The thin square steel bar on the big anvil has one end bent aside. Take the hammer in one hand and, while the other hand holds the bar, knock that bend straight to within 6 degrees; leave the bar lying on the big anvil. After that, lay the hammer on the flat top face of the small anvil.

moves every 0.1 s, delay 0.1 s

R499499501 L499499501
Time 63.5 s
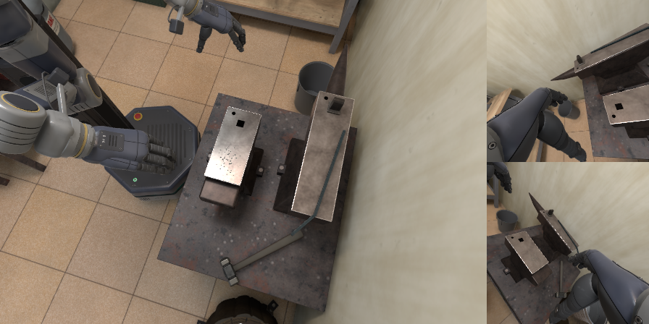C571 R446641301500600500600500508096t515488623i521606624m504606625r487607622l472604602e400644344 L483662391500600500400500493096t515512623i521394624m504394625r487393622l472396602e403643437

Rm500498500
Ri498500500m500481499r500489501l500498501
Ri496500500m500456485r500458494l502476507
Ri495500500m502446462r502437467l506446496
Rm502461457r503451448l507440467
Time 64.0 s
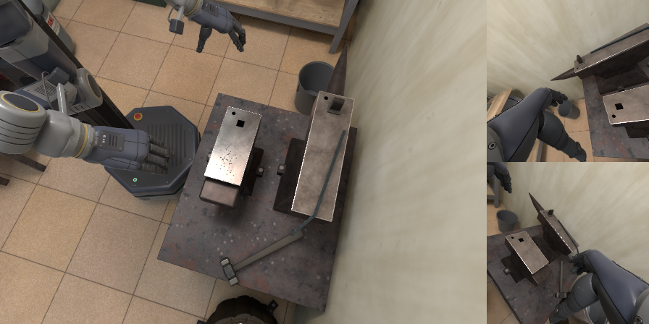C571 R446641302500600500600500508085t515488623i518605624m504570616r487574619l473587608e400644344 L483661391500600500400500493096t515512623i521394624m504394625r487393622l472396602e403643437

Ri498500500m502484471l505464455
Rl501491466
Rm500499494l500501485
Rt500501500i500499500m500500495r500501495 Lt500499500i500501500m500501500r500501500
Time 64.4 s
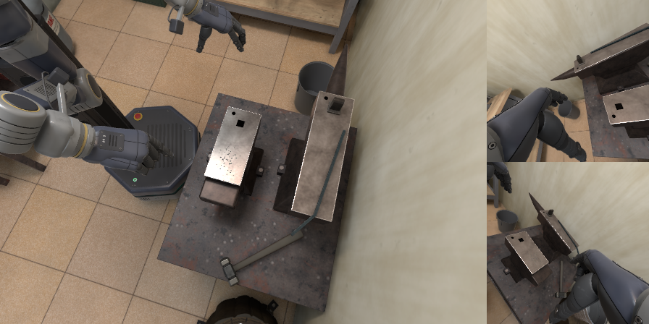C571 R446641302500600500600500508072t515488623i515605624m506543579r490539571l479538563e400644344 L483661391500600500400500493096t515512623i521394624m504394625r487393622l472396602e403643437

R502498501i500499500 L500497500500501499500t500497501i500502501r500502500l500501501
R507496501500501500500t500503501i500497501r500500498 L503493498500501498500t500489503i500507502m500506500r500504500l500504502
R516493501501503500500i500499501r500500499 L508484496499502497500t500496501i500504501m500505500r500505500l500503502
R526490501501504499500t500503501i500497501 L514475493499504495500t500496501m500500501r500506500l500504502
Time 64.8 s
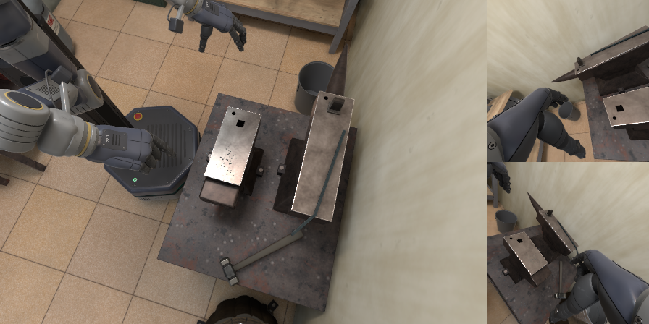C571 R448640302500600500600500506069t515490624i515603624m506544574r490540567l479539560e400644343 L484659390502600500400502494092t515506625i521399626m504398625r488397622l472399604e404642437

R536486501501505499500t500505502i500494502l500501499 L519468490499506493500t500488501i500506501m500501500r500505500l500504502
R542483501502506499500t500513503i500487503m500500498r500501498l500501498 L522463488499507492500t500497500i500505500m500506500r500506500l500502501
R545482501502507499500t500504500i500499499m501500500r500501500l501500500 L523459487498507492500t500494499i500510500m500511500r500511500l501506503
R546482502502507499500t500501499i500501499m500500501r500500501 L523458488498507492500t500496499i500508499m500512500r500506500l501506503
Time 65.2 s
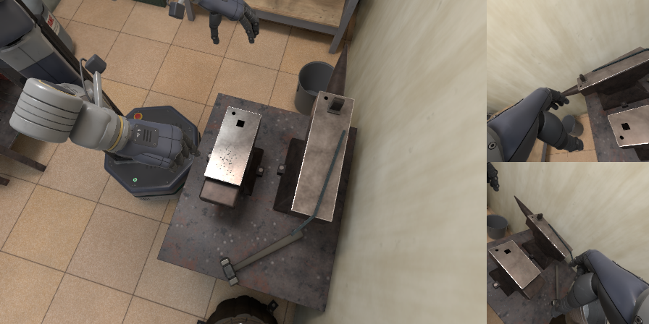C571 R465634302500600503600500498054t515499626i515593627m506544573r490540565l478539559e408643334 L494644385512599498401512503079t515499626i521406626m504402626r488405622l472402606e411640432

R546481502502507499500t500499499i500502499m500500501r500500501l500500501 L523459489499507491500t500493499i500509499m500512500r500510500l500508503
R545481502502507499500t500508502i500494501m500500499r500500499l500500499 L523459488499508491500t500492499i500509499m500511499r500506500l500511502
R545481502501507499500t500502500i500506498m499500500r499500500l500500499 L523459488498508491500t500491500i500512500m500512500r500512500l500512500
R545482502501507499500t500503498i500501497m500500501l501500500 L523459488498507491500t500490500i500506500m500506500r500511500
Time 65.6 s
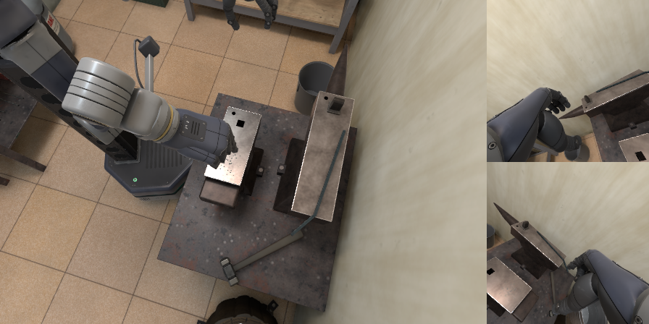C571 R487626302501600506599500487049t515502626i516588628m506543574r490540566l479539559e422638324 L505626379524597494404525514056t515490624i521418625m504418625r488416622l473417611e421635426

R545482502502506499500t500503495m500500501r500500501l500500501 L523459488498507491500t500490500i500510500m500510500r500512500l499504498
R545481502502506499500t500506491i500498496 L523459488498507491500t500490500i500506500m500506500r500506500l499508499
R545481502502507499500t500506491i500492486 L523459488498507491500t500490500i500512500m500512500r500510500l500512500
R545481502502507498500i499495491 L523459488499508491500t500489500i500510500m500511500r500506500l500512500
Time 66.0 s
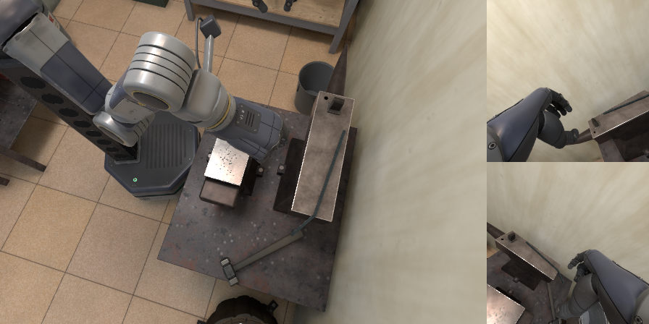C571 R508618302502600509597500477043t516508619i516588624m506543575r490540566l479539560e437630319 L517608373536593488410538523033t515477625i521429625m504428625r488429622l472427609e432627421

R545482502501507498500t500505491i500493488 L521462490499507492500t500489500i500512500m500512500r500512500l500510500
R545482502501507499500t500505492i500497493 L518467492498506493500t500493498i500504499m500502499r500507500l500505500
R545481502502507499500t500506493i501496494 L513474493498504494500t501483494i500509497m500505498r500508500l501505500
R545481502502507498500t500505497i501496498 L508483496499503496500t500497500i500503500m500504500
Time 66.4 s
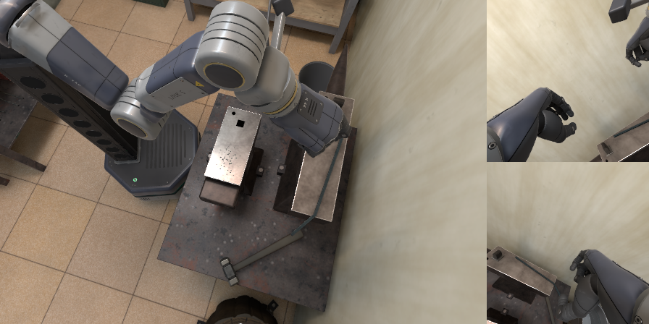C571 R529610303504599512594500467032t516514609i516579609m506543575r490540566l479539560e451619318 L527592367544588482418548532010t515465624i521441625m504439625r488440622l472439609e441618418

R545482501501507498500t501504499i501496499 L503491499t499502502m500503501
R545482501501507499500t501505499i501496499 L500496501t499504503m500502501l500501500
R541483502502506499500i501495500 Lt501492497i500505498m500503499
R536485501501505499500t500503500i500495500 Lt503479491i499512495m500507497
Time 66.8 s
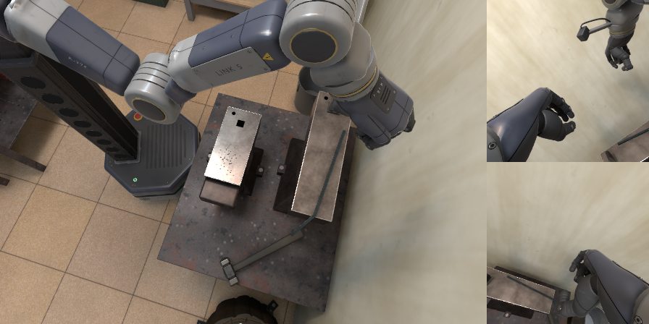C571 R550602303506599514590501457023t517520606i517574607m506543575r490540566l479539560e463603319 L529589366546587481420550533004t515463624i521444625m504443625r488444622l473442609e443615417

R527488501501504499500t500502500i500495500 Lt500502501i500499501m499500500
R517492501501503498500i500496500 Lm500498501
R508496501t500503500
Rt500503500
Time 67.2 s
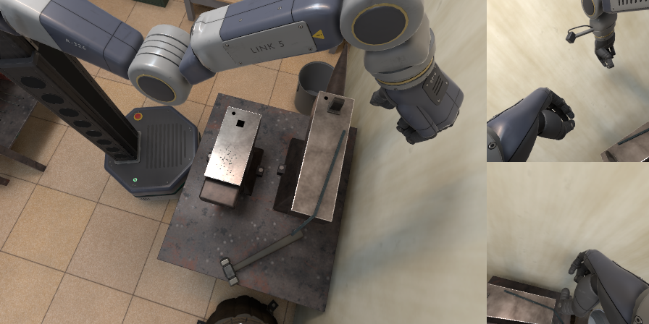C571 R561598304508598516588501453017t517523606i517568608m506543575r490540566l479539560e469590320 L529589366546587481420550533001t515461624i521444626m504445625r488444622l473442609e443615417

Rt500500499i500498500r500500499
Rt501504499i501494498m500500498r500500498l500500498
Rt500501500i500498499m500500499r500500499l500500499 L499499501
Rt501505499i501497498m500500498r500500498l500500498
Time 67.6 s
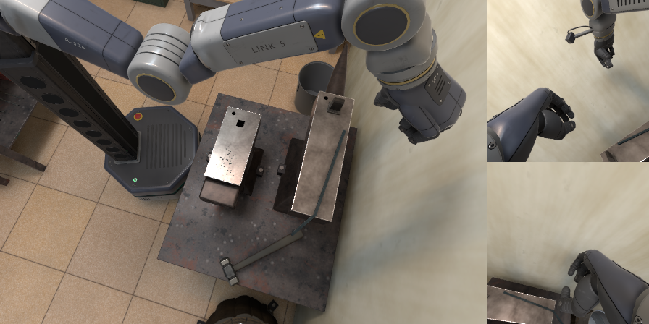C571 R561598303508598516588500453012t517527606i518564607m506543573r490540565l478539559e469590321 L529589366546587481420550533003t515462625i521444626m504445625r488444622l473442609e443615417

Rt500500501i499503501m500500501r500500501l501500501
R497498502 L498499502
R496498502t500498501 L497498502
hold
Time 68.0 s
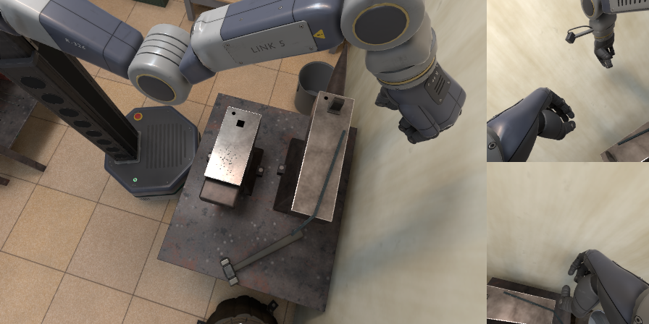C571 R561598304509598516588500453012t517528606i517566608m506543574r490540566l479539559e469590321 L529589366546587481420550533003t515462625i521444626m504445625r488444622l473442609e443615417

hold
hold
L499500501
R499501501 L499502501
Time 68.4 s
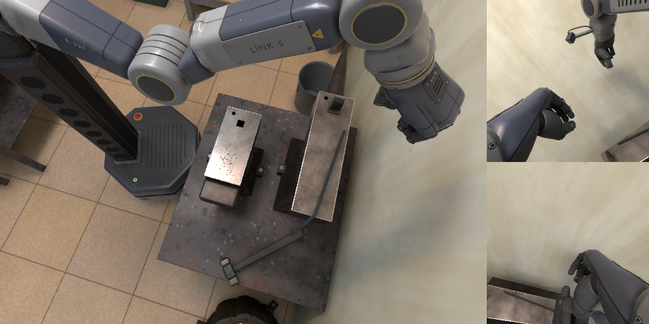C571 R561598304508598516588500453013t517527607i517567608m506543574r490540566l479539560e469590321 L528589366546587481420550533003t515462625i521444626m504445625r488444622l473442609e443615417

R498505501e500503497 L499505502e499506499
R498509502e500508497 L498509502e500510499
R498511501e501510500 L498512501e501513499
R499513501e501512501 L499514501e501515500
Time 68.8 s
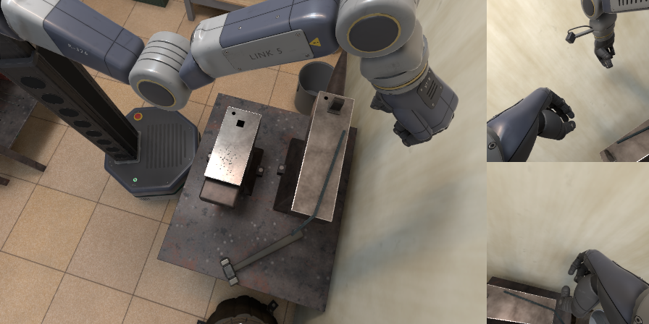C571 R561601304508598516588500453013t517527607i517567608m506543574r490540566l479539560e468593320 L528592366546587481420550533003t515462625i521444626m504445625r488444622l473442609e443618417

R498517502e501516500 L499517501e501517500
R498520502e500519500 L499520501e500520501
R498523501e500520501 L498522501e499522501
R498522501e500520501 L498522501e499522501
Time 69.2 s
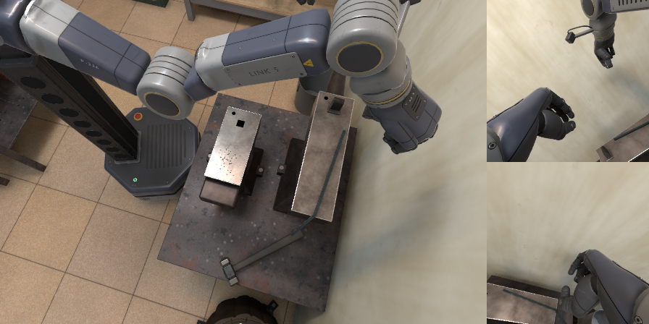C571 R561610304508598516588500453013t517527607i517567608m506543574r490540566l479539560e468601320 L528601366546587481420550533003t515462625i521444626m504445625r488444622l473442609e442626417

R498520501e501518500 L499521501e500521501
R499518501e501517500 L499519501e501520500
R499519501e501518500 L498519502e501520500
R498519502e501518501 L498519502e500520500
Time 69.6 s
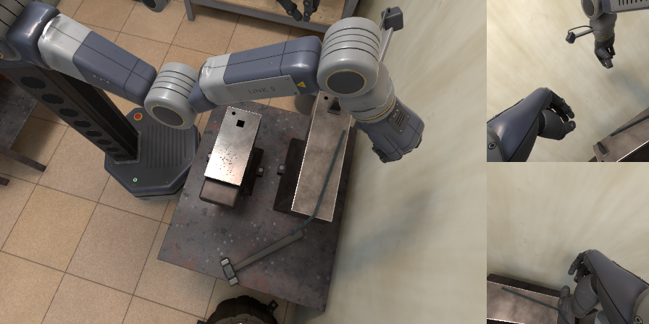C571 R561620304508598516588500453013t517527607i517567608m506543574r490540566l479539560e468610320 L528610366546587481420550533003t515462625i521444626m504445625r488444622l473442609e442635417

R498518501e501517501 L499518501e501519500
R498519501e501518500 L499520501e500520501
R498519501e501518500 L499520501e500520501
R498518501e501517500 L498518501e501519500
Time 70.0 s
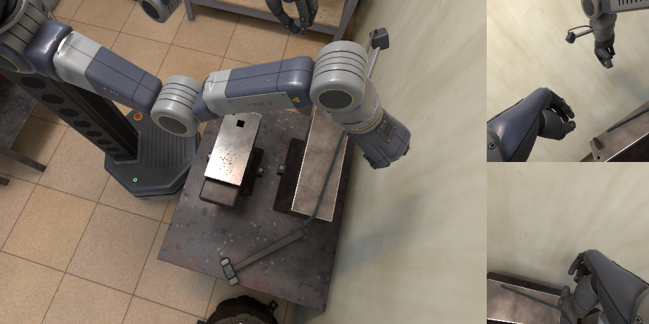C571 R561629304508598516588500453013t517527607i517567608m506543574r490540566l479539560e468619320 L528620367546587481420550533003t515462625i521444626m504445625r488444622l473442609e442644417

R499518501e501517500 L498519501e500520500
R499518501e501517500 L499519501e500520500
R498518501e501517500 L499518501e501519500
R498518501e501517500 L499517501e501519500
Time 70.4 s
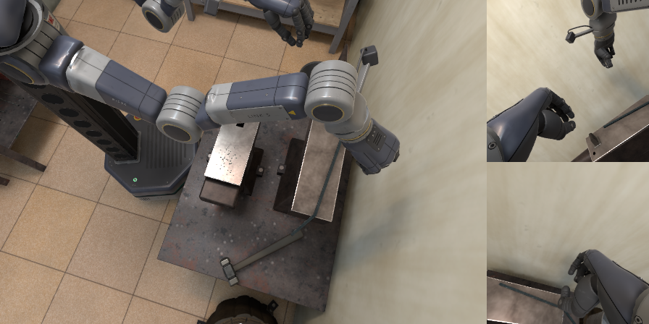C571 R561637304508598516588500453013t517527607i517567608m506543574r490540566l479539560e468628320 L528628366546587481420550533003t515462625i521444626m504445625r488444622l473442609e442653417

R498518501e501517500 L498518501e501519500
R498518502e501517501 L498518501e501519500
R499518502e501517501 L499518501e500519500
R499518501e501517500 L499518501e500519500
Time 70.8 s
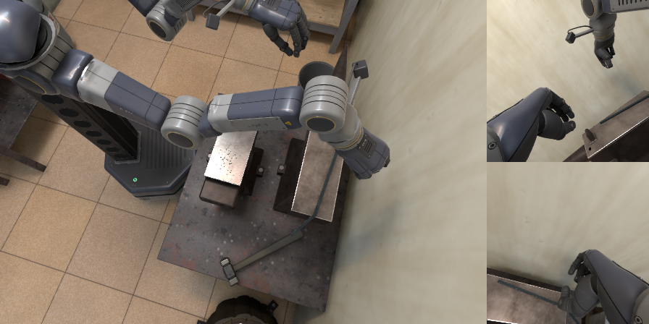C571 R561646304508598516588500453013t517527607i517567608m506543574r490540566l479539560e468637320 L528637366546587481420550533003t515462625i521444626m504445625r488444622l473442609e442662417

R498518501e501517500 L499519501e501520501
R498520501e501519500 L499520501e500521501
R499520501e501518500 L499520501e500520500
R499518501e501517500 L498519501e500520500
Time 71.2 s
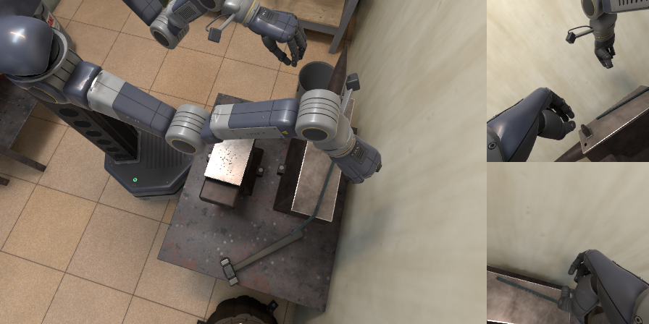C571 R561655304508598516588500453013t517527607i517567608m506543574r490540566l479539560e468646320 L528646366546587481420550533003t515462625i521444626m504445625r488444622l473442609e442671417

R498517501e501517500 L498518501e501519500
R498519501e501518500 L499519501e500520501
R498519501e501518500 L499519501e500519501
R499518501e501517501 L499518501e500519500
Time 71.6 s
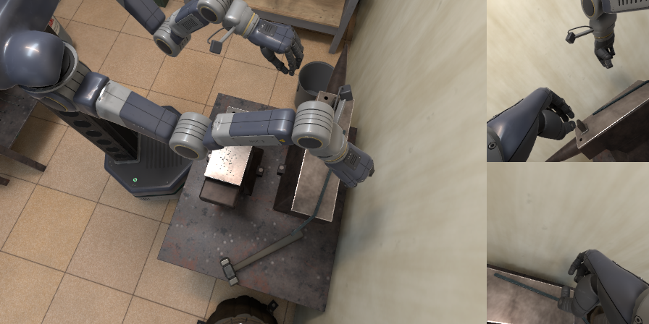C571 R561664304508598516588500453013t517527607i517567608m506543574r490540566l479539560e468654320 L528655366546587481420550533003t515462625i521444626m504445625r488444622l473442609e442680417

R499516501e501516500 L499517501e501518500
R499517501e501517500 L499518501e501519500
R498519501e501518500 L499519501e501520500
R498520501e501519501 L499520501e500521500
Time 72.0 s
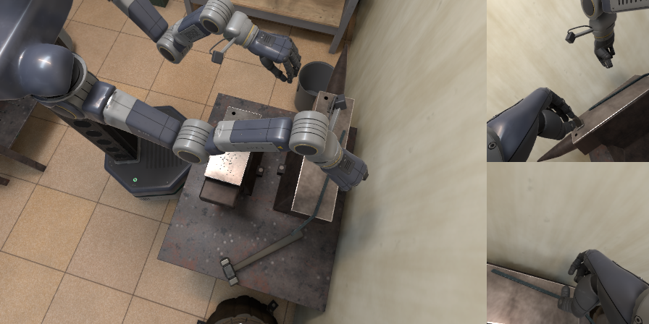C571 R561672304508598516588500453013t517527607i517567608m506543574r490540566l479539560e468663320 L528663366546587481420550533003t515462625i521444626m504445625r488444622l473442609e442688417

R499519501e501518500 L499519501e500520500
R499519501e501518500 L499519501e500520501
R498517501e501517500 L498517501e501519500
R498518501e501518500 L498518501e500520500
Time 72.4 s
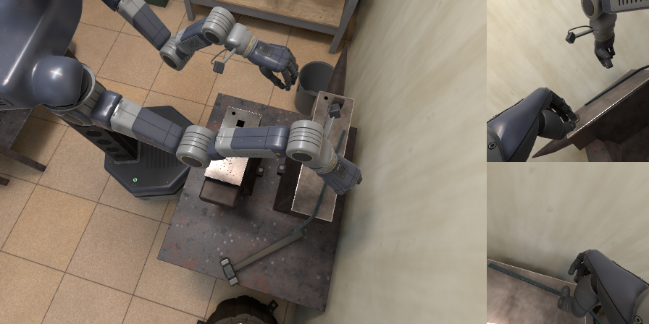C571 R561681304508598516588500453013t517527607i517567608m506543574r490540566l479539560e468672320 L528672366546587481420550533003t515462625i521444626m504445625r488444622l473442609e442697417

R499519501e501518500 L499519501e500520500
R499519501e501518500 L499520501e500520501
R499518501e501518500 L499519501e500520501
R499517501e501517500 L499517501e501519500
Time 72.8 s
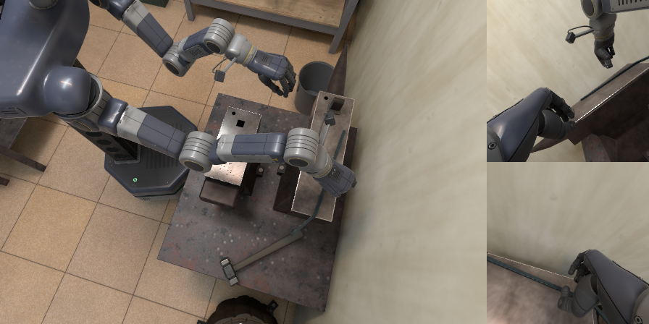C571 R561690304508598516588500453013t517527607i517567608m506543574r490540566l479539560e468681320 L528681366546587481420550533003t515462625i521444626m504445625r488444622l473442609e442706417

R498514501e502515500 L499514501e502517499
R498511501e502512500 L499511501e502514499
R499508501e501508500 L499508501e501510499
R499505501e501504500 L499505501e501506500
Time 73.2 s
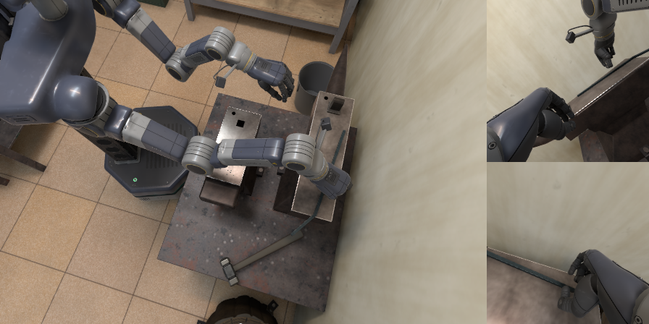C571 R561696304508598516588500453013t517527607i517567608m506543574r490540566l479539560e468688320 L528687367546587481420550533003t515462625i521444626m504445625r488444622l473442609e443713417

hold
hold
hold
hold
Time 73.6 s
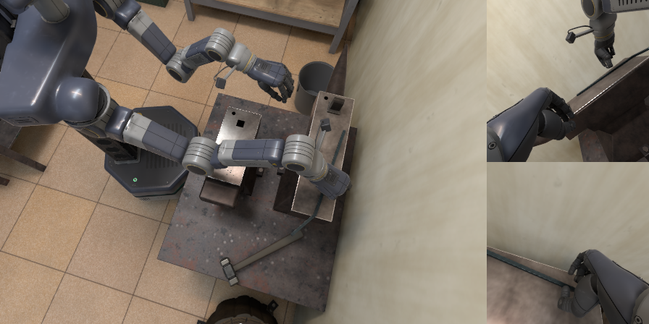C571 R561697304508598516588500453013t517527607i517567608m506543574r490540566l479539560e469689320 L528688367546587481420550533003t515462625i521444626m504445625r488444622l473442609e443715417

R499506500
R499511500500501500500t500503499i500497499m500500499r500500499l500500499
R498513499t500503500i500498500m500500501r499500500l499500500
R499513500t500502499i500498499m500501500r500500499l500500499
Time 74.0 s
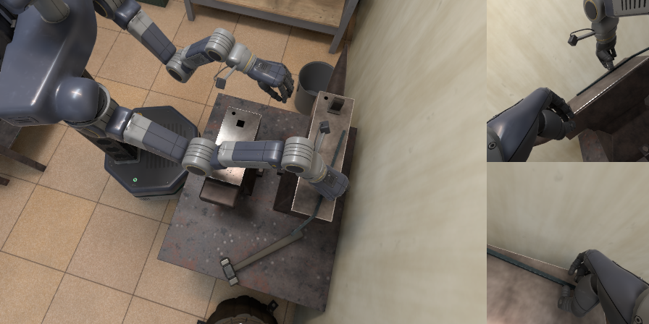C571 R561701303508598516588500452011t517528606i517565607m506543574r490540566l479539559e468691320 L528688367546587481420550533003t515462625i521444626m504445625r488444622l473442609e443715417

R499512500t500501500i500499500m500500501r500500501l500500501
R499509501i500498500m500500499r501500500l501500500
R498505501t501503499i501496499m500500497r500500498l500500498
Rt500501500i500499500m500501500r499500500l501500500
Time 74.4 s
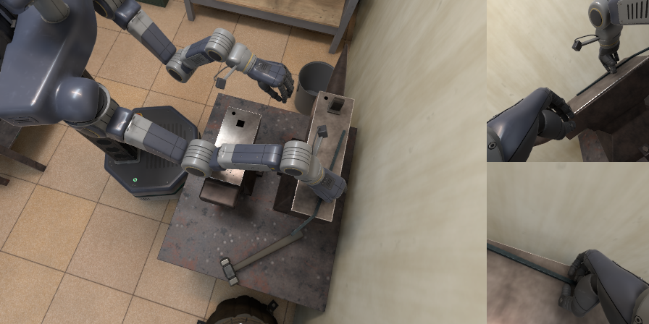C571 R561706303508598516588500452008t517530606i518564607m506543573r490540566l479539559e467694320 L528688367546587481420550533003t515462625i521444626m504445625r488444622l473442609e443715417

Rt500499501i500501501m500500502r500500501l500500501
Rt500502501i500497501m500500502
Rt500503501
Rt500504500i500495500
